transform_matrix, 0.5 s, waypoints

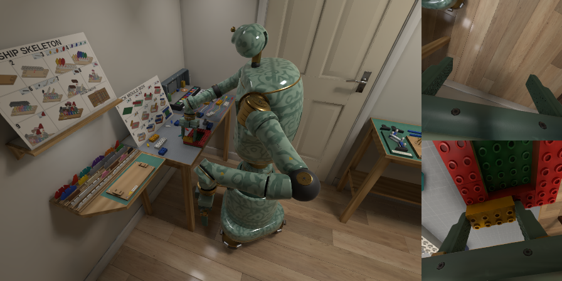R 426 -19 43, 3 29 -96, -99 16 2, 63. L 215 470 83, 0 0 -100, 0 100 0, 110. Base. Camera 121 941 792, 14 -78 -61, -98 -18 0
right matrix: -0.162 -0.986 0.027 0.426 -0.943 0.163 0.290 -0.019 -0.291 0.022 -0.957 0.043; gripper: 0.063
left matrix: -1.000 0.001 -0.002 0.215 0.001 1.000 -0.004 0.470 0.002 -0.004 -1.000 0.083; gripper: 0.110
base: 0.000 0.000 0.000

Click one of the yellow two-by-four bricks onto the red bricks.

right matrix: -0.160 -0.986 0.049 0.425 -0.944 0.167 0.286 -0.020 -0.290 -0.001 -0.957 0.047; gripper: 0.053
left matrix: -1.000 0.001 -0.002 0.215 0.001 1.000 -0.004 0.470 0.002 -0.004 -1.000 0.084
